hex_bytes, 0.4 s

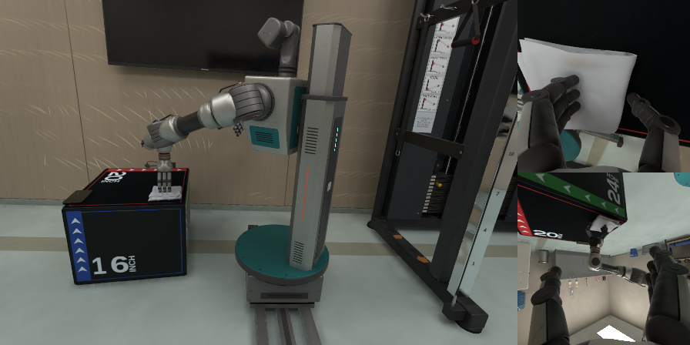R -163 230 1564, -56 57 -60, 73 0 -68, 126, tips 0 -76 145, 23 74 147, 0 74 147, -23 74 147. L -455 514 1312, 4 99 -13, -24 13 96, 72, tips 0 46 145, 23 -44 147, 0 -44 147, -23 -44 147. Base. Camera 944, 2 29 96, 100 -6 0

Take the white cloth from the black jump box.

80080080080080080000080080080080080080080080080080080080080080080080080080077E8007B87FF80083D7FF80083D7FF80083D7FF800800800
